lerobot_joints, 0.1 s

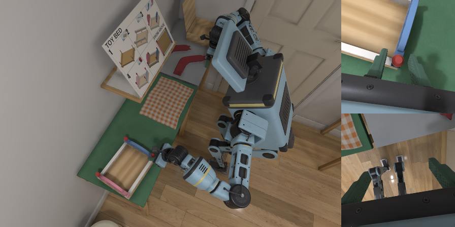R joints 151 44 -85 121 118 -100 81, 398 -169 966, 0 0 -100, 0 -100 0, 110. L joints 134 105 -89 120 81 -60 16, 465 529 874, 64 -1 -77, -2 -100 -1, 40. Torso joints 260. Base. Camera 288 863 1965, 15 -48 -86, -91 -40 6
{"right_j1.pos": 151.3, "right_j2.pos": 43.9, "right_j3.pos": -84.5, "right_j4.pos": 121.3, "right_j5.pos": 117.9, "right_j6.pos": -99.6, "right_j7.pos": 80.7, "right_grip.pos": 100, "left_j1.pos": 133.9, "left_j2.pos": 105.2, "left_j3.pos": -89.4, "left_j4.pos": 120.3, "left_j5.pos": 81.5, "left_j6.pos": -59.6, "left_j7.pos": 16.5, "left_grip.pos": 37, "t1.pos": 259.6, "forward.pos": 0.0, "left.pos": 0.0, "turn_left.pos": 0.0}

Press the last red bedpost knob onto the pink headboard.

{"right_j1.pos": 151.2, "right_j2.pos": 43.9, "right_j3.pos": -84.5, "right_j4.pos": 121.3, "right_j5.pos": 117.9, "right_j6.pos": -99.6, "right_j7.pos": 80.7, "right_grip.pos": 100, "left_j1.pos": 134.1, "left_j2.pos": 105.0, "left_j3.pos": -88.4, "left_j4.pos": 120.1, "left_j5.pos": 82.1, "left_j6.pos": -60.7, "left_j7.pos": 16.4, "left_grip.pos": 37, "t1.pos": 259.6, "forward.pos": 0.0, "left.pos": 0.2, "turn_left.pos": 0.0}
